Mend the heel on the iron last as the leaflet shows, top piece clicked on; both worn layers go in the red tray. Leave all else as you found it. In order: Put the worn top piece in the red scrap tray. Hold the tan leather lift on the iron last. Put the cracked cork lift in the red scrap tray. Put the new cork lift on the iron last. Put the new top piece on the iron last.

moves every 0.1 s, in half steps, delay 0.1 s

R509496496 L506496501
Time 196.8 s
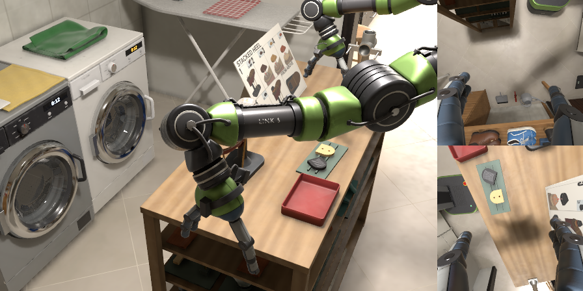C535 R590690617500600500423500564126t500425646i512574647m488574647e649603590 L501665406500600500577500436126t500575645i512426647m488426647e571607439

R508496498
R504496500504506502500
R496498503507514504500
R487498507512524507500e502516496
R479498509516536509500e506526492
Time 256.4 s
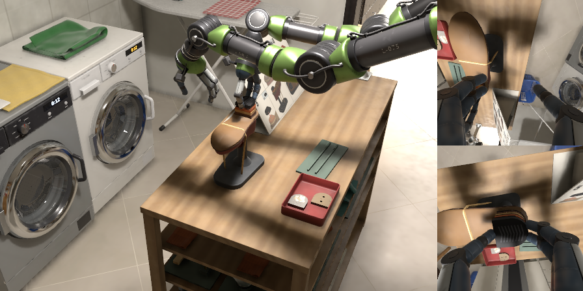C535 R522693588501600500549500587048t500468645i512533646m488533646e614637577 L485682578516597517412506546078t500548646i512453647m488453647e562626508

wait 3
R503502499t500518495i500485497m500485497
Rt500527491i500478494m500478494
R503504499t500528490i500477494m500477494
R503508499t500527491
R503512499
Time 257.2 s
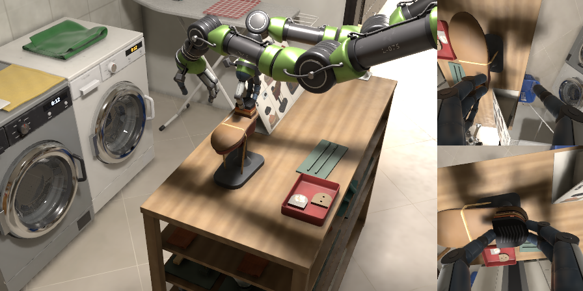C535 R522695588501600500549500587047t500469644i512533646m488533646e614637577 L485682578516597517412506546078t500548646i512453647m488453647e561626508

R503516499
R503520499
R503524499
R504528500
R504532500
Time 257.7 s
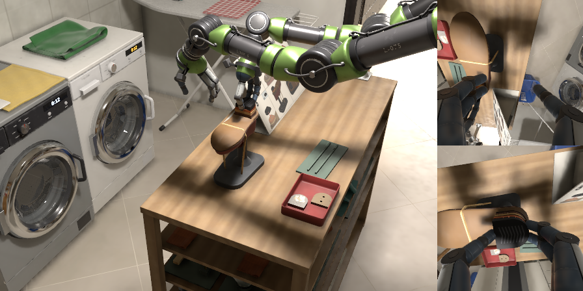C535 R522695588500600500549500587047t500469644i512533646m488533646e613636577 L486681578516597517412506546078t500548646i512453647m488453647e561626508

R503536499
R500500500
hold
hold
hold
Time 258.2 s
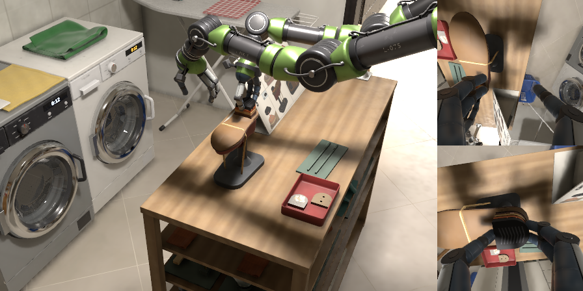C535 R522696588501600500549499587047t500470644i512533646m488534646e613636577 L485682578516597517412506546078t500548646i512453647m488453647e561626508

hold
hold
R503492499
R503488499
R503488499
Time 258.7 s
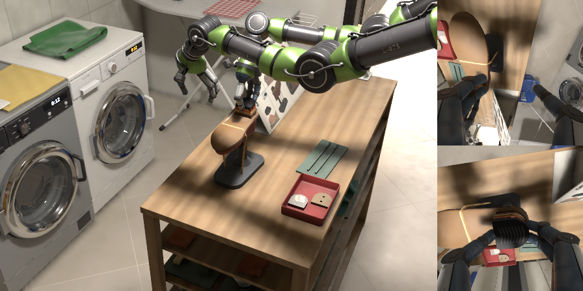C535 R522695588501600500549499587047t500469644i512533646m488533646e613637577 L485682578516597517412506546078t500548646i512453647m488453647e561626508

R503488499
hold
hold
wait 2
R505496498
hold
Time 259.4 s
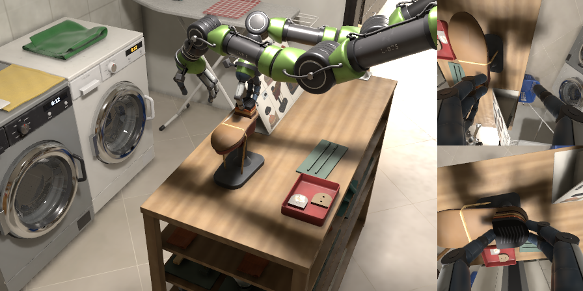C535 R522695588501600500549500587047t500469644i512533646m488533646e614637577 L485682578516597517412506546078t500548646i512453647m488453647e562627508

R505496498500500500500
hold
R504496497500500500500
hold
hold
hold
L504496497
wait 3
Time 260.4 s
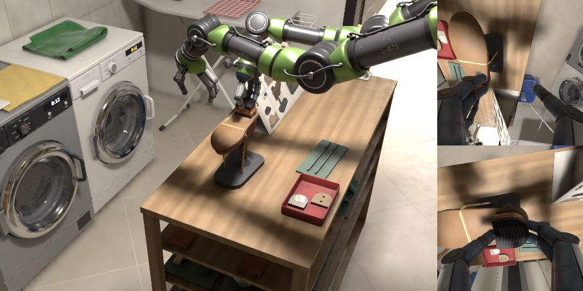C535 R522695588501600500549499587047t500469644i512533646m488533646e614637577 L485682578516597517412506546078t500548646i512453647m488453647e562626508

Rt500522493i500482496m500482496
Rt500509498i500493499m500493499
Rt500499500i500501500m500501500
Rt500498500i500502500m500502500
Rt500497500i500503500m500503500
R504498500t500496500i500503500m500503500
Rt500494500i500504500m500505500
R503500499t500495501m500503500
Rt500496501i500502500m500501500
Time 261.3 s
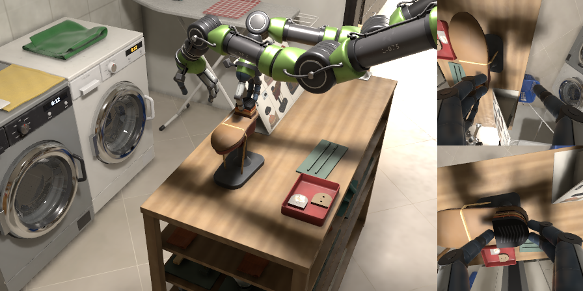C535 R522695588501600500549500587057t500464645i512537646m488538646e614637577 L485682578516597517412506546078t500548646i512453647m488453647e561626508

hold
R503496499
R504484500
R504468500t500497500i500503500m500503500
R509444496498498499500t500492500i500508500m500508500
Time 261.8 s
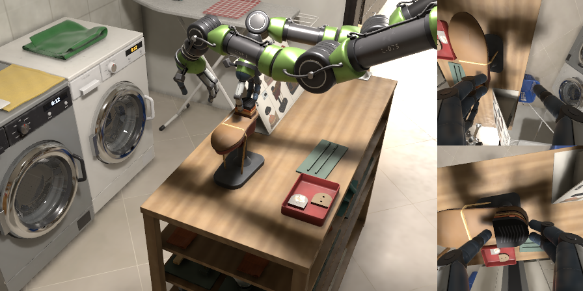C535 R522694588501600500549500587062t500460645i512539646m488539646e614637577 L485682578516597517412506546078t500548646i512453647m488453647e561626508

R518426487496498498500
R540418467494496494500
R565420446490496490500
R587434426487494486500
R600450420486492483500
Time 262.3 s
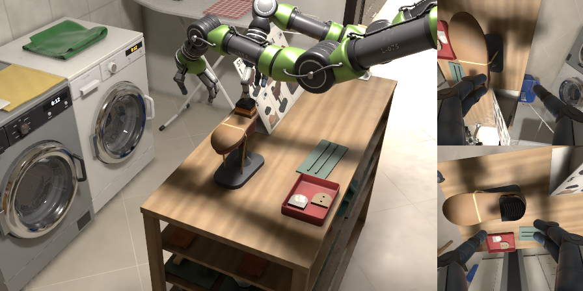C535 R529680583504600496548502588077t500452645i512547646m488547646e616640575 L485682578516597517412506546078t500548646i512453647m488453647e561626508

R589466427488494484500
R570478445491494488500
R542488468493498492500
hold
hold
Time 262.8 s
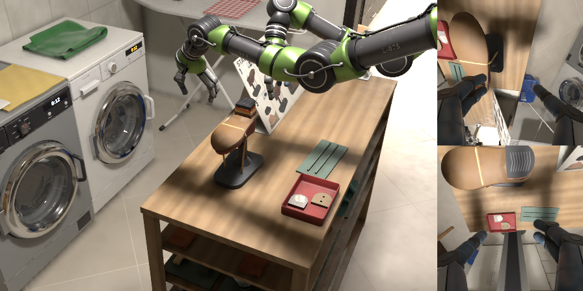C535 R544674570512599490545504589077t500452645i512547646m488547646e624648571 L485682578516597517412506546078t500548646i512453647m488453647e561626508

hold
hold
hold
hold
hold
hold
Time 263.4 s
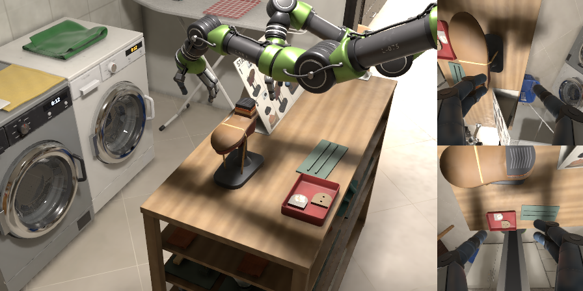C535 R544674570513599489545504589077t500452645i512547646m488547646e624648571 L485682578516597517412506546078t500548646i512453647m488453647e561626508

hold
hold
hold
hold
hold
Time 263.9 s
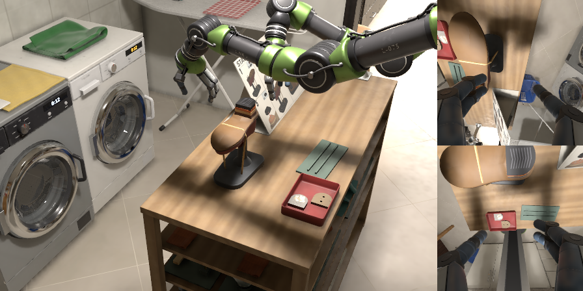C535 R544674570513599489545504589077t500452645i512547646m488547646e624648571 L485682578516597517412506546078t500548646i512453647m488453647e561626508

hold
hold
hold
hold
hold
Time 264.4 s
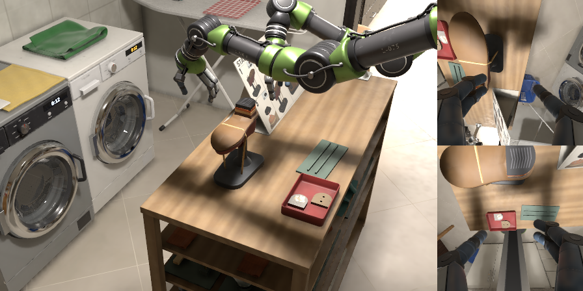C535 R544674570513599489545504589077t500452645i512547646m488547646e624648571 L485682578516597517412506546078t500548646i512453647m488453647e561626508

done
